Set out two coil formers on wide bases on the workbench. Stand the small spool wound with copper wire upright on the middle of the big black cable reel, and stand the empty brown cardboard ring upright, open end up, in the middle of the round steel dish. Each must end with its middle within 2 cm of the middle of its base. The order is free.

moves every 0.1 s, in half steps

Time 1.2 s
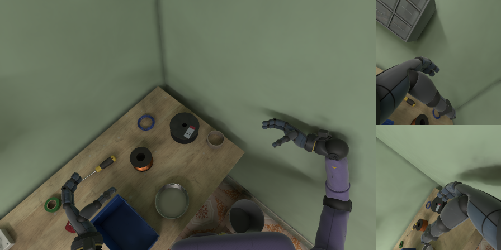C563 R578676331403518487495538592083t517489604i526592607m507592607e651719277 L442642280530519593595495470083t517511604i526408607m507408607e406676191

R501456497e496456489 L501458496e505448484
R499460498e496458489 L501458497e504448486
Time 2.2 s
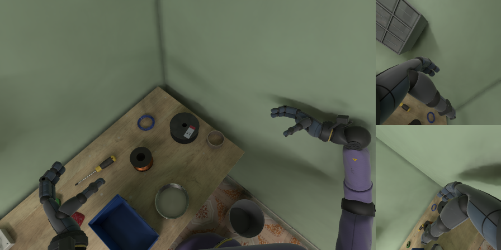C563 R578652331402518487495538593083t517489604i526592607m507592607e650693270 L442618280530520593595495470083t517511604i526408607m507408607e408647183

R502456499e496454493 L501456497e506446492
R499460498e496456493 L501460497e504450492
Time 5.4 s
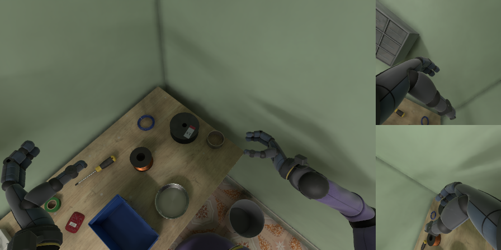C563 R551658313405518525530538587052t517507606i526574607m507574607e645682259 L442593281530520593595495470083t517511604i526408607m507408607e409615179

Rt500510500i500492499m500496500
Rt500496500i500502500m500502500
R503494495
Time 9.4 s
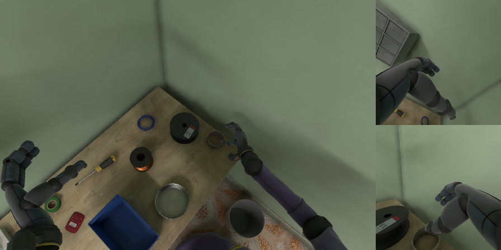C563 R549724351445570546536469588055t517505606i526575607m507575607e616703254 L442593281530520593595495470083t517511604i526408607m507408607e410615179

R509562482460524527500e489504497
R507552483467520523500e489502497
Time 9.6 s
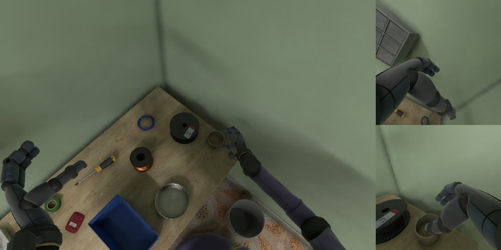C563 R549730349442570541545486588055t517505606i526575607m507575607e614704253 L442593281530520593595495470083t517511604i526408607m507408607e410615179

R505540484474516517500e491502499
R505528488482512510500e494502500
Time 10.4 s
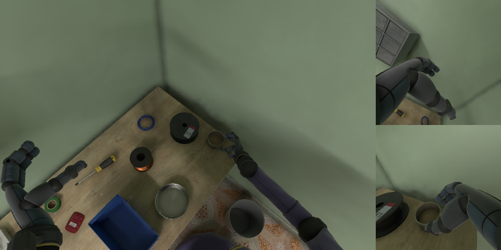C563 R549737347440571538553500585055t517505606i526575607m507575607e612705253 L442593281530520593595495470083t517511604i526408607m507408607e409615179

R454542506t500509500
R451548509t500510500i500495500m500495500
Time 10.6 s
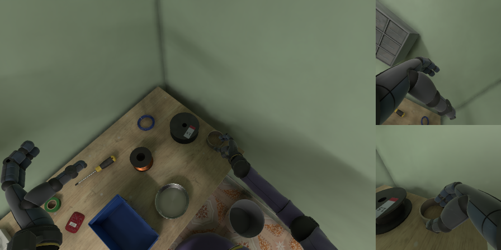C563 R542744348440571537553500585045t517511606i526571607m507571607e605704253 L442594281530520593595495470083t517511604i526408607m507408607e409615179

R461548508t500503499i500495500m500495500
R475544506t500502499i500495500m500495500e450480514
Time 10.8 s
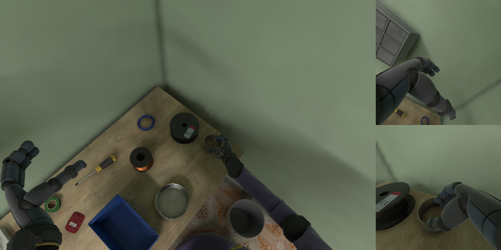C563 R539748349440571537553500585040t517514606i526569607m507569607e598703254 L442594281530520593595495470083t517511604i526408607m507408607e409615179

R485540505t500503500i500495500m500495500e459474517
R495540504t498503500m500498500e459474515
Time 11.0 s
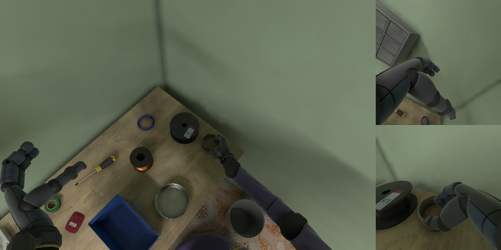C563 R536751351439570538552499585034t524516605i526565607m507565607e594700256 L442593280530520593595495470083t517511604i526408607m507408607e410615179

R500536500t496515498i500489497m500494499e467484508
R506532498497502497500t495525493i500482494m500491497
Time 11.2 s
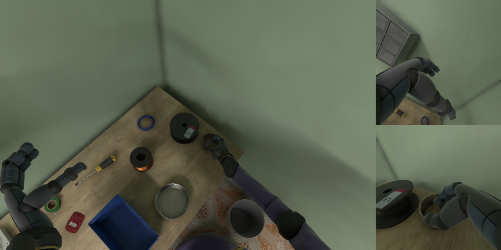C563 R535751351438569537552500586026t527520604i526562606m507562606e591698257 L442593280530520593595495470083t517511604i526408607m507408607e410615179

Rt494524493
Rt491514496i500491497m500498499
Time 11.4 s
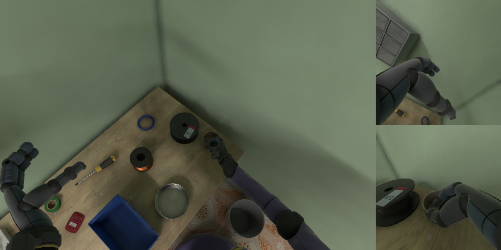C563 R534752351438569537552500586005t529533601i526553603m507553603e591698257 L441594281530520593595495470083t517511604i526408607m507408607e410615179

R518522498t490486504i500509503m500509503
Rt488478506
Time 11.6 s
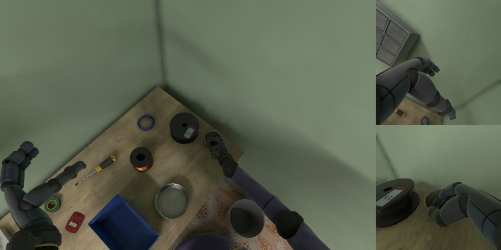C563 R534753351439570537552500585010t530531602i526557605m507557605e590698257 L442594281530520593595495470083t517511604i526408607m507408607e410614179

Rt485475506
Rt485485502
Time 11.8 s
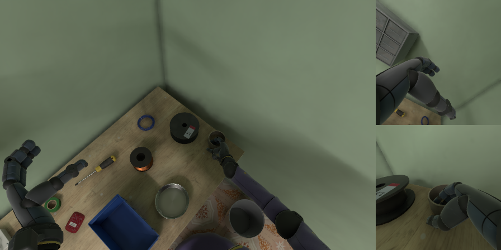C563 R536756351440571537553500585030t520517606i526562606m507562606e590698257 L442594282530520593595495470083t517511604i526408607m507408607e410614179

Rt495499500
Rt500505499
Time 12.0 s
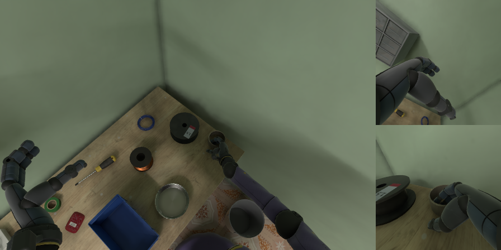C563 R536755351440571537553500585035t514513606i526563606m507563606e590698257 L442593281530520593595495470083t517511604i526408607m507408607e410615179

hold
hold
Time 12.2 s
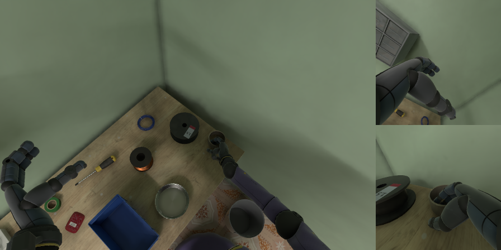C563 R536755351440571537553500585031t516516606i526563606m507563606e590698257 L442593281530520593595495470083t517511604i526408607m507408607e410615179

Rt501502500
Rt501501500
R504494499
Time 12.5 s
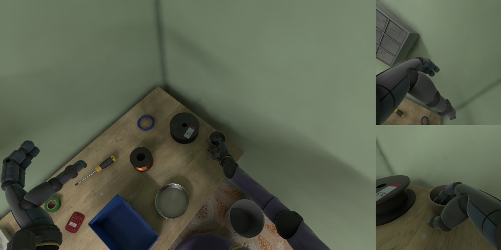C563 R536755351440571537553500585030t516517606i526563606m507563606e590698257 L442593281530520593595495470083t517511604i526408607m507408607e410615179

R508494500t501505500i500497500m500498500
R508492500t500501500i500499500m500500501
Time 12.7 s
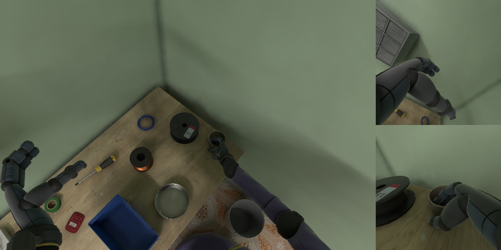C563 R537755351440571537553500585028t517519606i526562606m507562606e591698257 L442593281530520593595495470083t517511604i526408607m507408607e410615179

Rt500504500i500497500m500499500
R504496499t500501500i500499500
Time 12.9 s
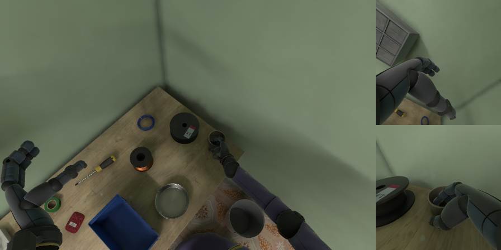C563 R537755351440571537553500585026t517520606i526561607m507562607e591699257 L442593281530520593595495470083t517511604i526408607m507408607e410615179

Rt500504499i500497499m500498499
Rt500504500i500495500m500495500
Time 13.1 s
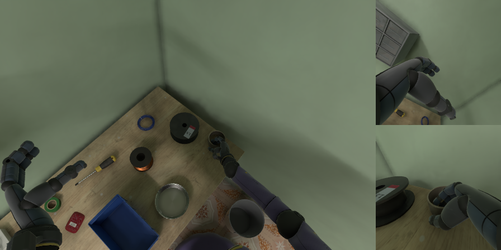C563 R537755351440571537553500585023t517522605i526560606m507560606e591698257 L442593281530520593595495470083t517511604i526408607m507408607e410615179

Rt500504500
Ri500496500m500496500
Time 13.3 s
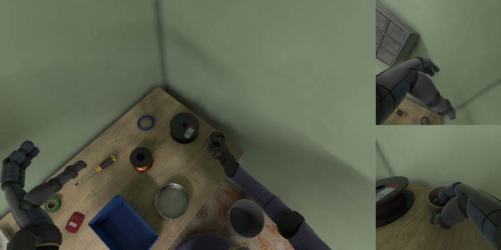C563 R537755351440571537553500585018t517524605i526557606m507557606e591698257 L442593281530520593595495470083t517511604i526408607m507408607e410615179

Rt500503500i500495500m500495500
Rt500503500i500495500m500495500
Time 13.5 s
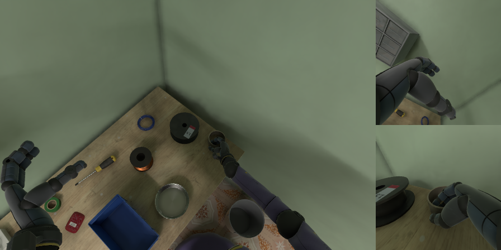C563 R537755351440571537553500585015t517525605i526556606m507556606e591698257 L442593281530520593595495470083t517511604i526408607m507408607e410615179

Rt500504500
Rt500504500i500495500m500495500
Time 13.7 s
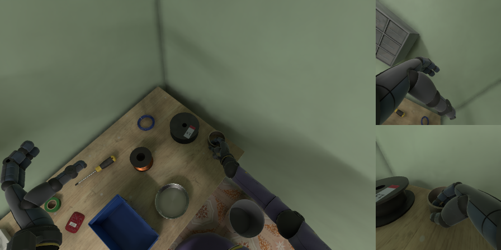C563 R537755351440571537553500585010t517527605i526552606m507552606e591698257 L442593281530520593595495470083t517511604i526408607m507408607e410615179

Rt500504500i500495500m500495500
Rt500504500i500495500m500495500
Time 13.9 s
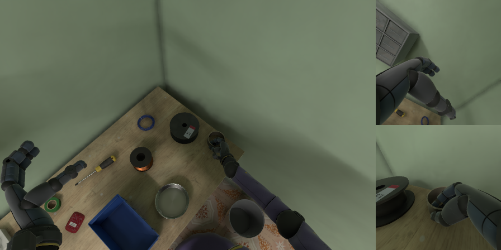C563 R537755351440571537553500585004t517529606i526549606m507549606e591698257 L442593281530520593595495470083t517511604i526408607m507408607e410615179

Rt500504500i500495500m500495500
Rt500501500i500499500m500500499
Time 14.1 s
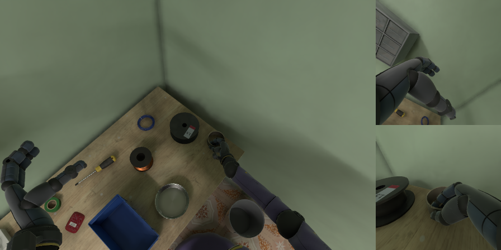C563 R537755351440571537553500585002t517530606i526547607m507547607e591698257 L442593281530520593595495470083t517511604i526408607m507408607e410615179

Rt500504498i500498498m500499499
Rt500508497i500496498m500499499
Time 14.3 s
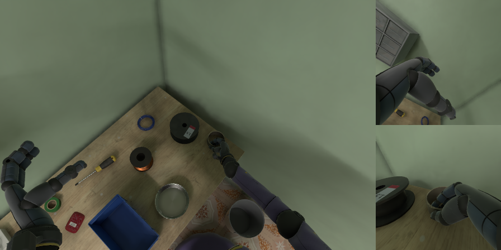C563 R537755351440571537553500585002t517530605i526548606m507548606e591698257 L442593281530520593595495470083t517511604i526408607m507408607e410615179

Rt501510496i500494497m500497498
hold
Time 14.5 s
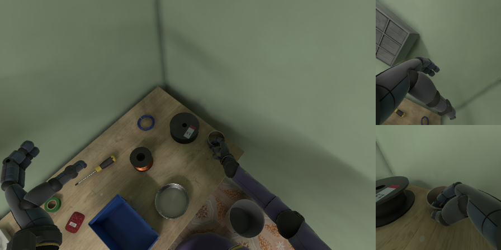C563 R537755351440571537553500585000t517531605i526547606m507547606e591698257 L442593281530520593595495470083t517511604i526408607m507408607e410615179

Rm500497499
Rt501508498
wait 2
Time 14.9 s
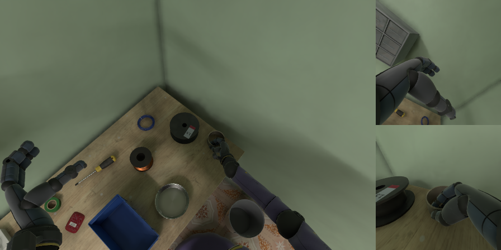C563 R537755351440571537553500585000t517531605i526547606m507547606e591698257 L442593281530520593595495470083t517511604i526408607m507408607e410615179

R501482497500496500500e518494509
R501464496500492500500e540492515
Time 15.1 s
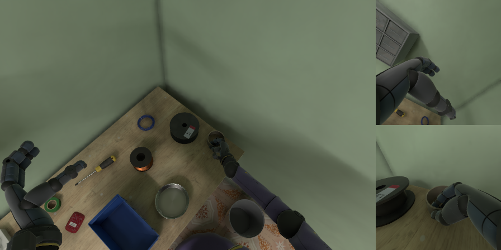C563 R537754351440571537552500585000t517532605i526547606m507547606e593698258 L442594281530520593595495470083t517511604i526408607m507408607e410615179

R493454483500488500500e551498509
R480454462500484500500e551506501
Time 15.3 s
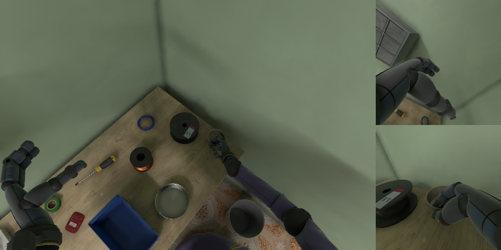C563 R537750351439571535550500587000t517532605i526547606m507547606e599698259 L442593281530520593595495470083t517511604i526408607m507408607e410615179

R466460439500478500500
R454464422501476502500
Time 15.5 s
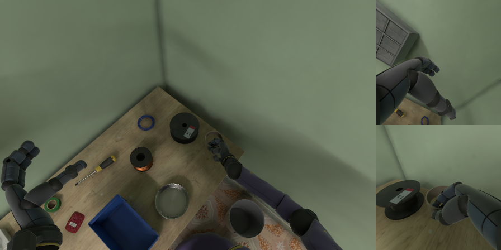C563 R532745344436571529542500591000t517532605i526547606m507547606e604699258 L442593281530520593595495470083t517511604i526408607m507408607e410615179

R448468414501476502500
R445470411500476500500e522510489
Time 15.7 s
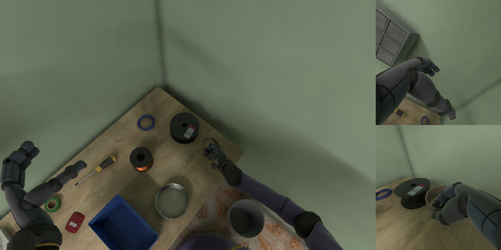C563 R526742334433571523533500594000t517532605i526547606m507547606e608702256 L442593281530520593595495470083t517511604i526408607m507408607e409615179

R446474410500474500500e515506493
R444480409500474500500e508508491
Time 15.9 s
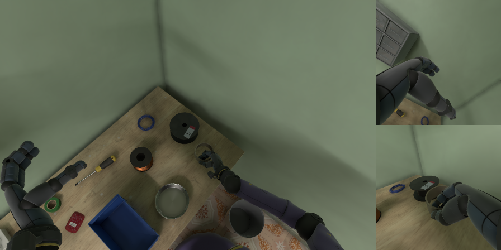C563 R520739324432571517524500597000t517532605i526547606m507547606e610702255 L442593281530520593595495470083t517511604i526408607m507408607e409615179

R443486407500474500500e499510490
R443490407500474500500e495510491
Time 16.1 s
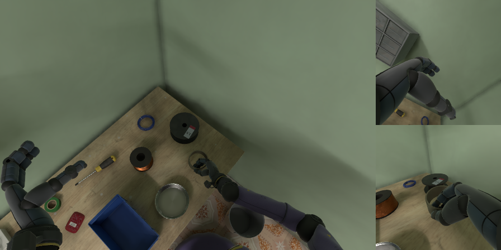C563 R514738314431571510515500599000t517532605i526547606m507547606e610704254 L442594281530520593595495470083t517511604i526408607m507408607e409615179

R443494407500474500500e489510491
R443498407500476500500e484510490
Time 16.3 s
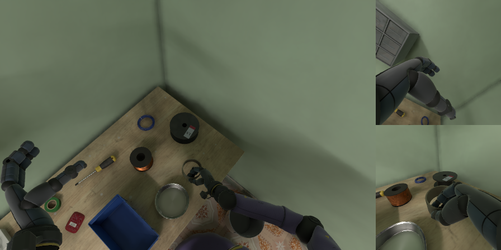C563 R508737304430571504505500600000t517532605i526547606m507547606e609705253 L442594281530520593595495470083t517511604i526408607m507408607e410615179

R442500409501476502500
R442502409499474503500
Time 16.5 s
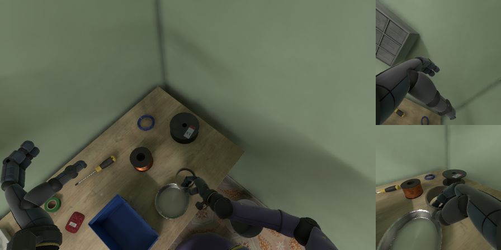C563 R501738293430571498496500600000t517532605i526547606m507547606e606706251 L442593281530520593595495470083t517511604i526408607m507408607e410615179

R451506417498476501500
R458508427500480500500e476506491
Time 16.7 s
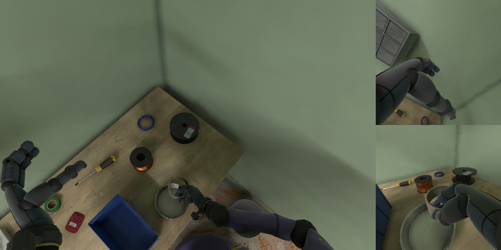C563 R496738284430571490487501599000t517532605i526547606m507547606e604708250 L442593281530520593595495470083t517511604i526408607m507408607e410615179

R469508447500486500500e480502496
R478506465500490500500
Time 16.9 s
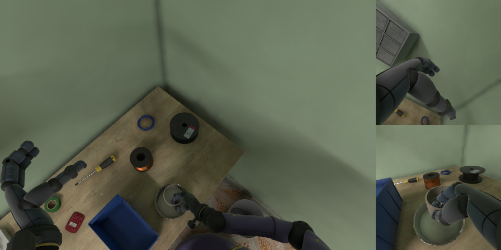C563 R493739279431571487482500598000t517532605i526547606m507547606e602708249 L442593281530520593595495470083t517511604i526408607m507408607e410615179

R490502480
R497498490
